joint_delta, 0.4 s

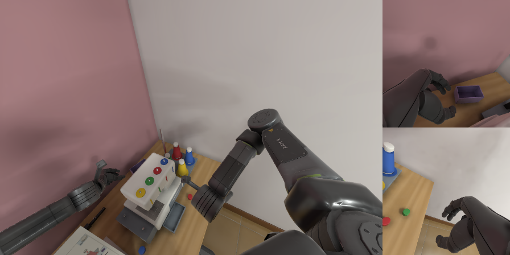R joints 82 31 -126 139 -128 108 -3, 252 -200 202, 0 0 -100, 50 -87 0, 40, tips 15 19 125, 24 74 125, 6 75 126, -10 40 66, -21 39 60. L joints 50 53 -80 105 14 -52 133, 514 200 184, 34 -55 -76, -75 -65 13, 33, tips 16 -23 125, 24 -71 126, 6 -71 126, -10 -40 66, -22 -39 59. Torso joints 399. Base. Camera 72 -28 781, 72 -26 -64, -33 -94 0

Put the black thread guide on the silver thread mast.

R501500501501501501500501t500499500i500499500m500499500r500500499l500500500 L506591444493590560418501t500501500m499500500r500500500l500500500 T499 B500500500
